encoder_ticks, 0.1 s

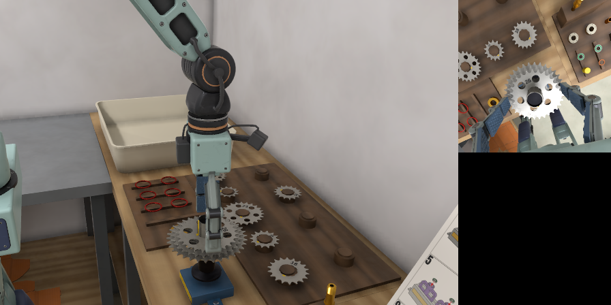R joints 50 24 35 124 -24 37 13, 401 -132 139, 1 -1 -100, -20 -98 1, 115. Torso joints 435. Base. Camera 171 -753 574, 36 84 -41, 93 -38 3
2615,2326,2447,3458,1780,2471,2201,115,435,0,0,2048

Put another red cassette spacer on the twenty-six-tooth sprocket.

2664,2285,2499,3447,1826,2522,2167,115,436,0,0,2048
